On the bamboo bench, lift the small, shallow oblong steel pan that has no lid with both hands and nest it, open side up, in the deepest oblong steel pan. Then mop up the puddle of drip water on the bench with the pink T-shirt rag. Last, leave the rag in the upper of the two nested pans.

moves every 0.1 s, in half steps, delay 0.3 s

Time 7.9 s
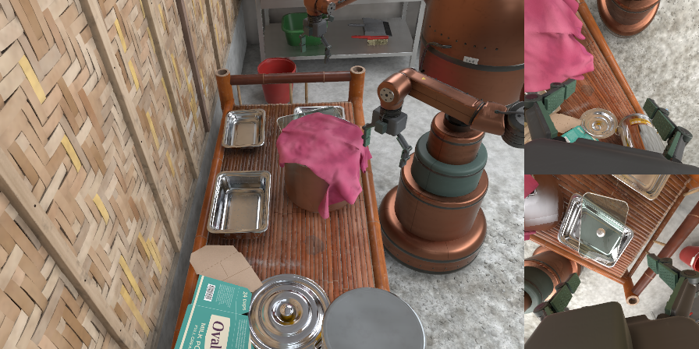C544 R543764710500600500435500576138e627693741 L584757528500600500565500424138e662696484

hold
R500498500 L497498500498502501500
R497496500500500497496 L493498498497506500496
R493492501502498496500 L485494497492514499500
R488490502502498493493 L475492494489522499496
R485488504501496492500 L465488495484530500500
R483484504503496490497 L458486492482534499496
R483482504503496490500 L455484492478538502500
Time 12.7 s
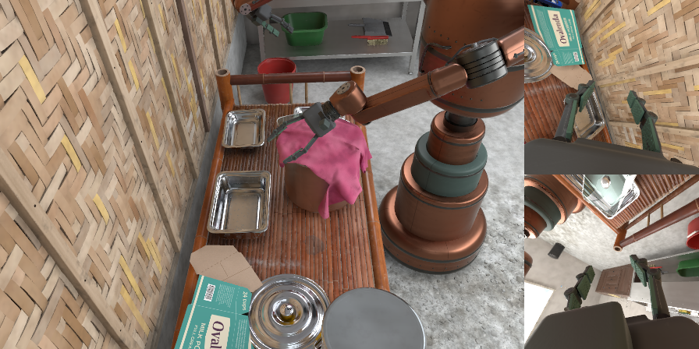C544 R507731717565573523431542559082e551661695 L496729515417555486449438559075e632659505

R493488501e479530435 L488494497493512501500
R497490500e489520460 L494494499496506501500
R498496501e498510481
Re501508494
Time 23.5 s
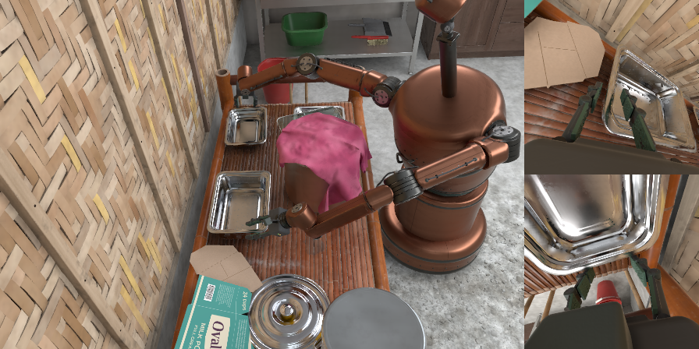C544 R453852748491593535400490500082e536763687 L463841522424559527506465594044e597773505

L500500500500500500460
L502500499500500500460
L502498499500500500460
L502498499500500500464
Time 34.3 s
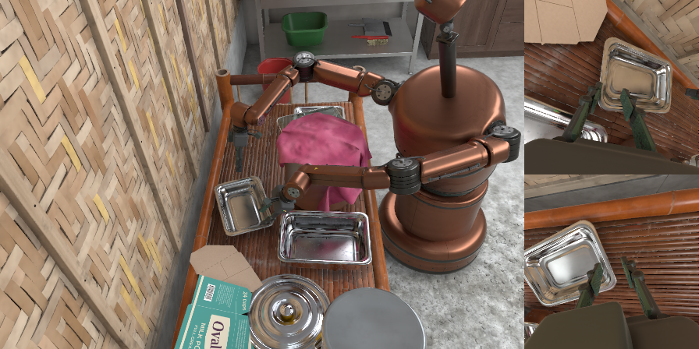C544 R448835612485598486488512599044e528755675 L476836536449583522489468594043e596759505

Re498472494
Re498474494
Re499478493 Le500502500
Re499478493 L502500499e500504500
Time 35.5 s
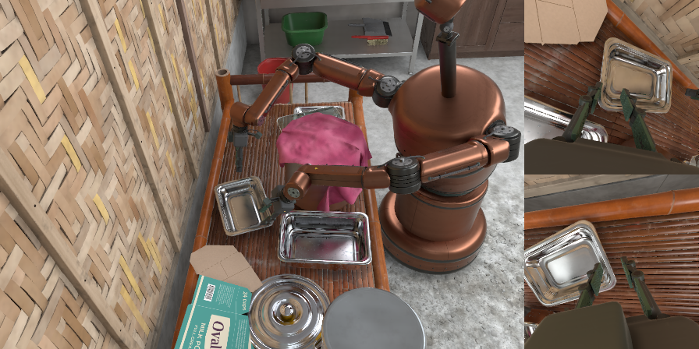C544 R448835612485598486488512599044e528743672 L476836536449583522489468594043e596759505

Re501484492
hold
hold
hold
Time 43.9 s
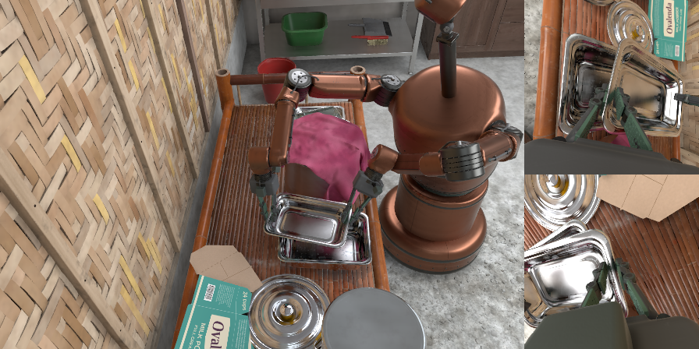C544 R484822522507598481405512530021e517738614 L558822514453580462412461527018e624718475

R528534475500488503500e501516479 L526536500499490496500e485522507
R514538489e500516490 L511540501e481526502
R505536496e498514497 L503536500e485526504
R500522500e498508501 L498524501e491516502
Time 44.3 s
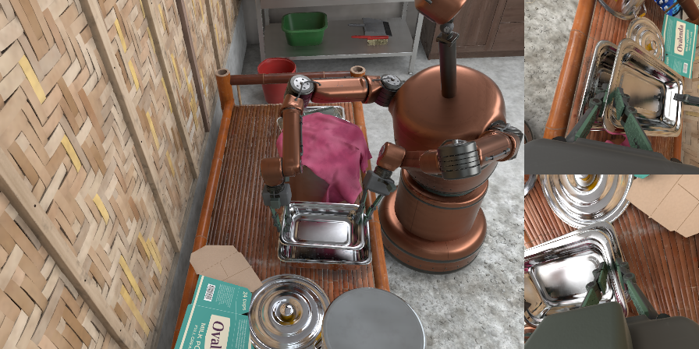C544 R496825511510598483402512515021e518740605 L569825514459580455409461513018e621719477

R500510500e498504501 L498512501e497510502
Re501498502
hold
hold
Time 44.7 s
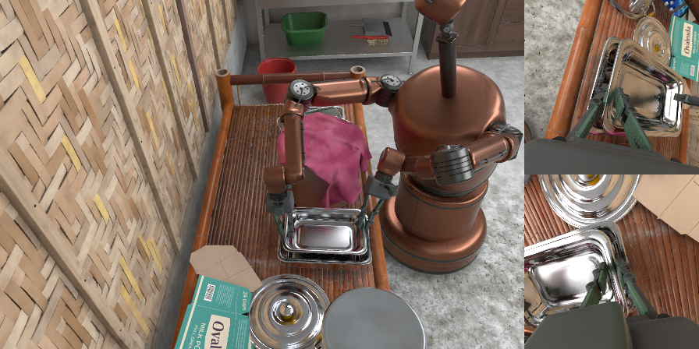C544 R497832509510598483402512513021e518743603 L571832514461580454409461511018e618724477

hold
R500500503 L498502501
R500504503 L498506501
R500508503 L498510501
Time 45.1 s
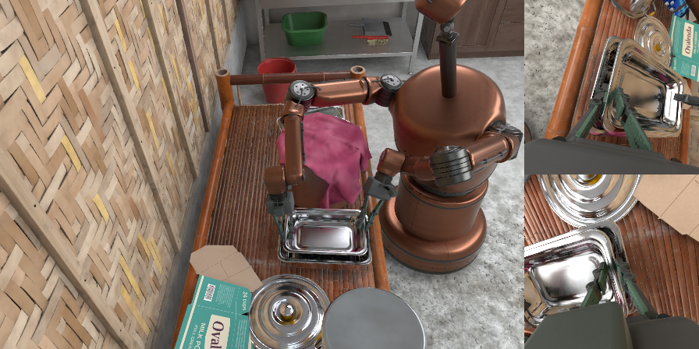C544 R497832509510598483402513512021e518743602 L571832514461580454408461511018e618725477

R500508500 L498512501
R500508500 L498512501
R500508500 L498510501
R501496502501500502500 L501498502497500500500
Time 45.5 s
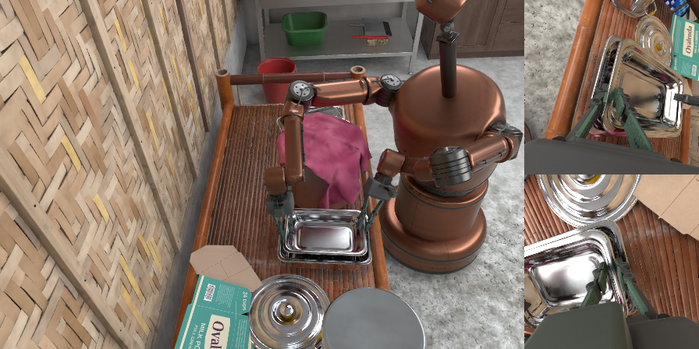C544 R497834509510598483402513513021e518744602 L571833514461580454408461511018e618726477

R501494502 L500496500499500498500
hold
R500496503500500503500
R500498500
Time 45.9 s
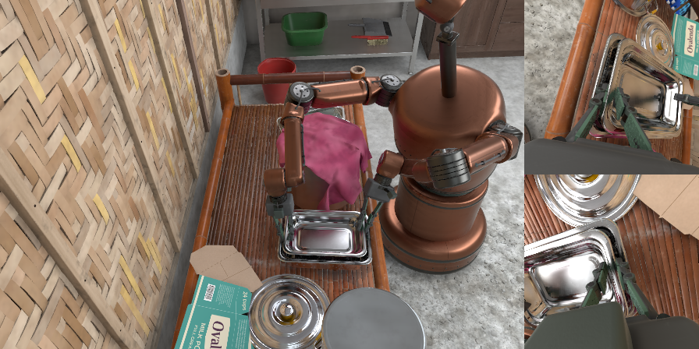C544 R497835509510598483402513512021e518745602 L571835515461579454408461511018e617727478

hold
R501496502500500503510 L500498500500500497510
R501498502498500501504 L500498500502502496504
R500498503498500501511 L500496500502502496513
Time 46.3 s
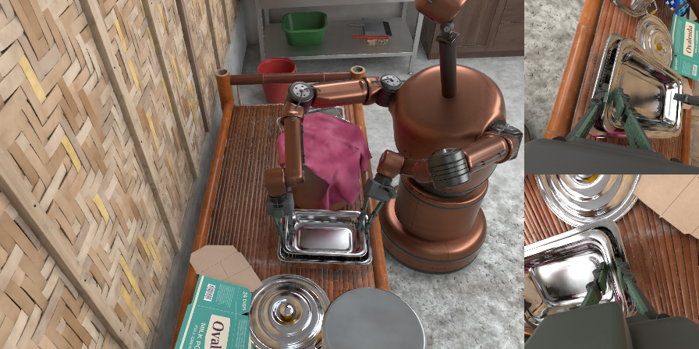C544 R497835509510598483402513513021e518745602 L571835515460579454409461511018e617727478

L502496499
R500494500498500501516 L500494500500500500520
R498494501 L504494499500500500500
R496496501500500500514 L506494501502502499518
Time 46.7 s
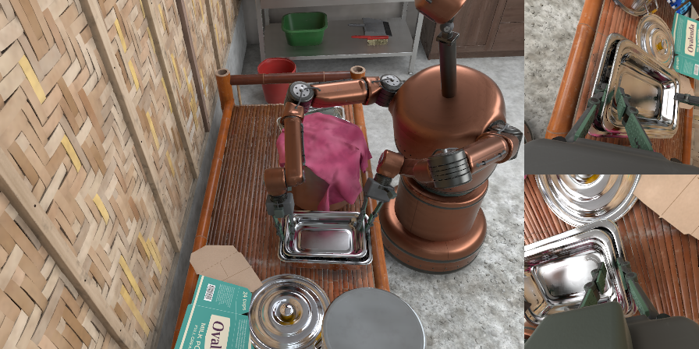C544 R497835509510598482402512512026e518745603 L571835514461580455408462511022e618726477

R494494502 L509494498509504498500
R494492502501500502515 L510494497517508499512
R492492503500500503500 L513496494528512500500
R490492503498500501513 L517498492536516500514
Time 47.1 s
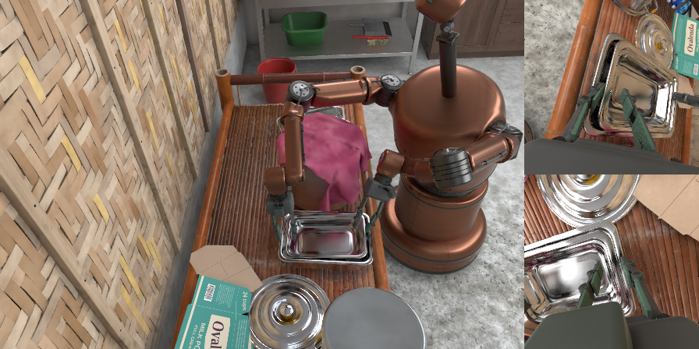C544 R497834509510598482402512512046e518745603 L571834514461580455408462512047e618726476

R488492504 L517500492538516500500
R488494504498500501507 L517502492538516500507
R491504502 L509506493533514499500
R497518500 L503518495526510500500
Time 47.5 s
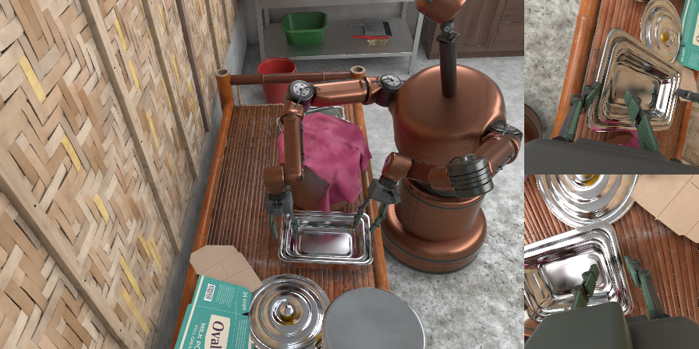C544 R496833509509598482401511512064e518744604 L573833513459586471409461512063e630726465

R500532497 L493532498516506500500
R503542498 L487544500
R502538496 L483542501e479534499
R503530498 L486534501e478524502
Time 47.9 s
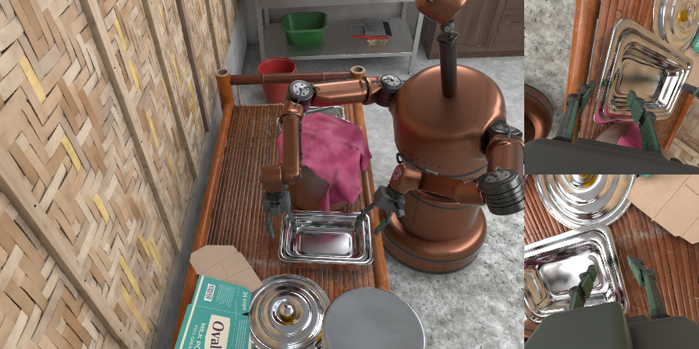C544 R494833510509598481401511512071e517745604 L575834512458590494410459511071e647729453

R503518498e502504493 L493520501
hold
R502498499 L500500500
R501498502500500500460 L500498500500500500460
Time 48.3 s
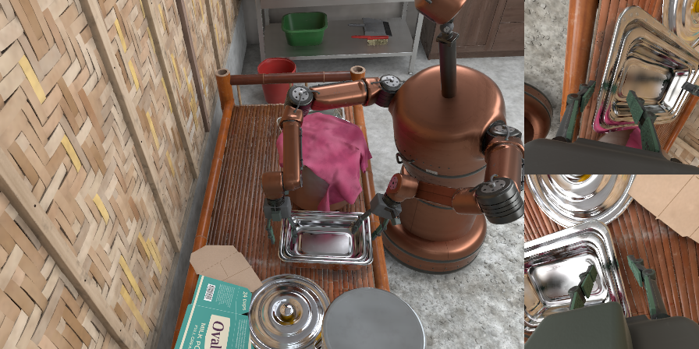C544 R494841509509598481401511512071e517749603 L572842512458591497410458511071e645736452

R500502503500500500460 L500500500500500500460
R500498500500500500460 L500498500500500500460
R500496500500500500460 L501498502500500500460
R500498500500500500460 L500498500500500500460
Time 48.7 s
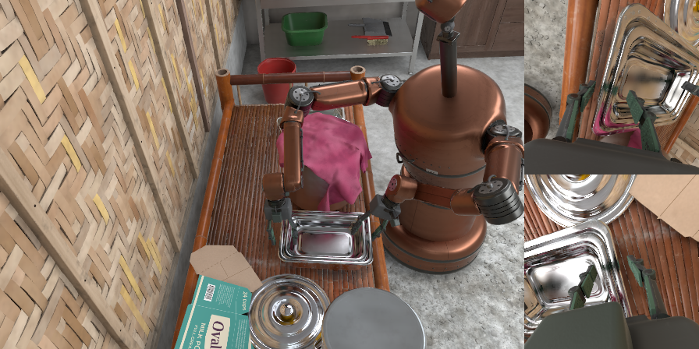C544 R494842509509598481401511512070e517749602 L572843512458591497410458511071e644736452

R500500500500500500460 L500500500500500500460
R497500502500500500460 L500500500500500500460
L500498500500500500465
hold
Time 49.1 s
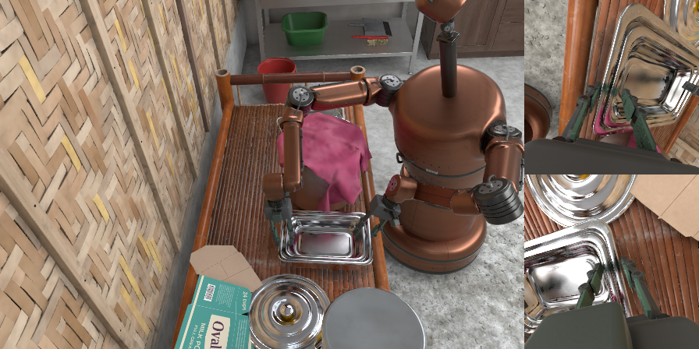C544 R495842509509598481401511512040e517749602 L572843512458591497410458511043e644736452

hold
hold
hold
hold
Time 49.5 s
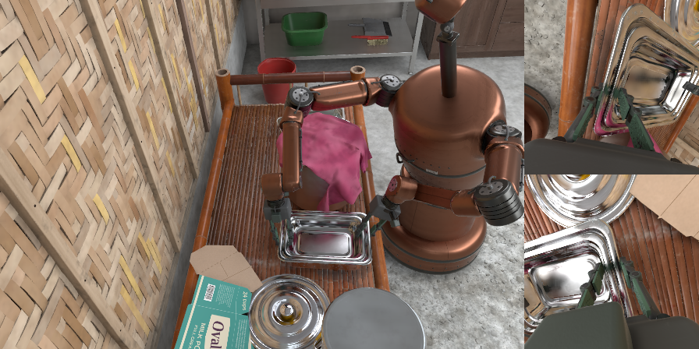C544 R494842509510598481402513512038e517749602 L572843512457590498410458511032e645737452

hold
hold
hold
L503498500
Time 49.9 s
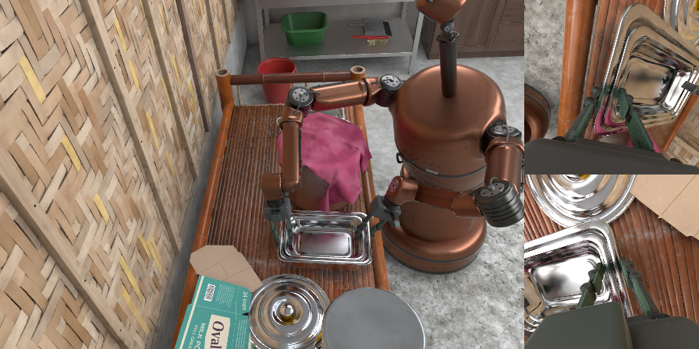C544 R495842509510598481402513512038e517749602 L572843512456590499410457510030e646738451

L503498500496500495500
hold
hold
hold
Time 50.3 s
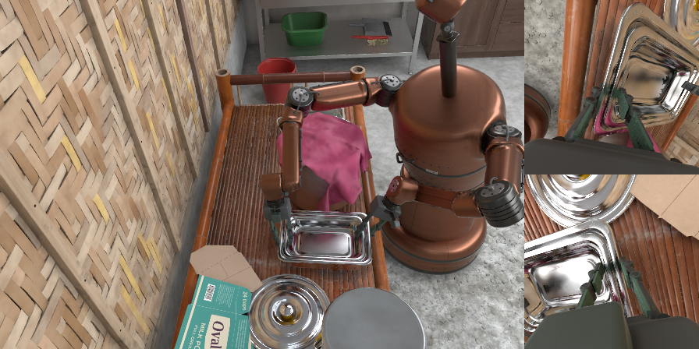C544 R495842509510598481402513512038e517749602 L572843512456590499411457510030e646738451

hold
hold
hold
hold
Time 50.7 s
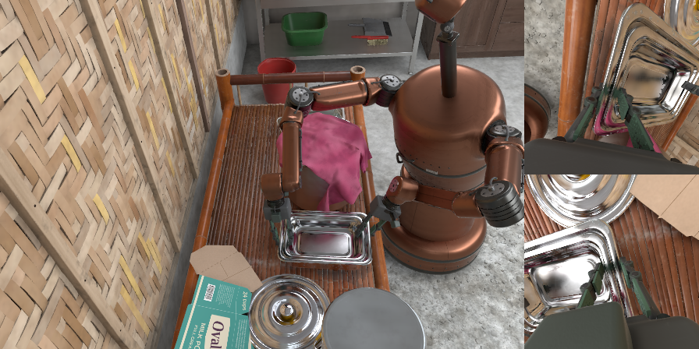C544 R495842509510598481402513512038e517749602 L572843512456590499411456510030e646738451

hold
hold
hold
hold
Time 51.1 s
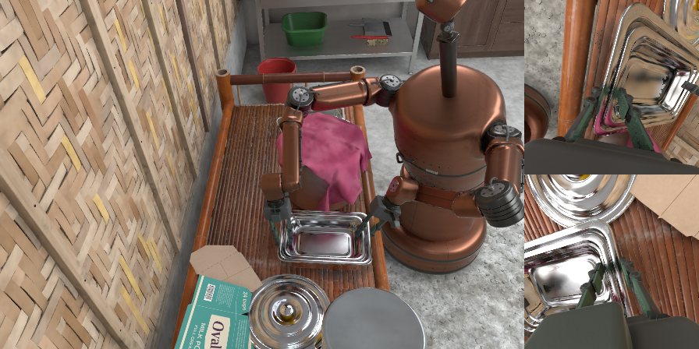C544 R495842509510598481402513512038e517749602 L572843512456590499411456510030e646738451

hold
hold
hold
hold
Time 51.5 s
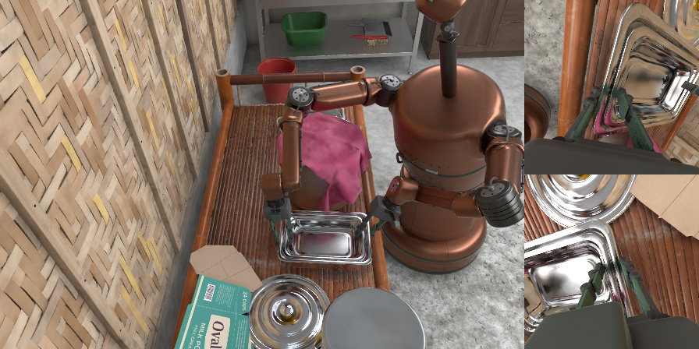C544 R495842509510598481402513512038e517749602 L572843512456590499411456510030e646738451

hold
hold
hold
hold
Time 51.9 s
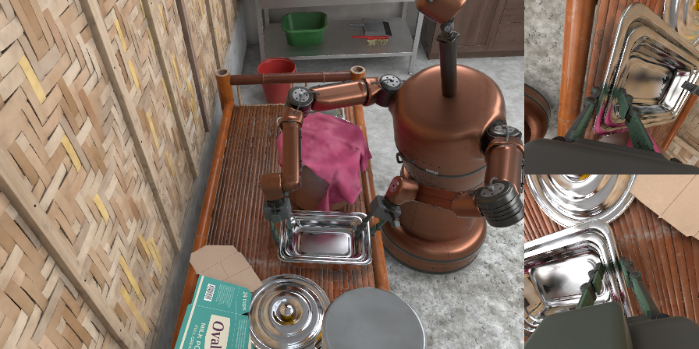C544 R495842509510598481402513512038e517749602 L572843512456590499411456510030e646738451

hold
hold
hold
hold
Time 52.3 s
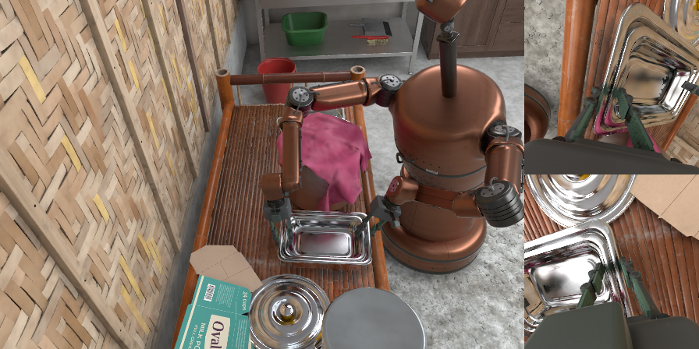C544 R495842509510598481402513512038e517749602 L572843512456590499411456510030e646738451

hold
hold
hold
hold
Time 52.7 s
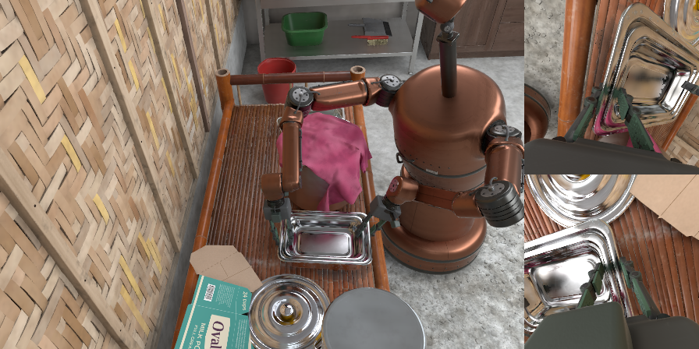C544 R495842509510598481402513512038e517749602 L572843512456590499411456510030e646738451

hold
hold
hold
hold
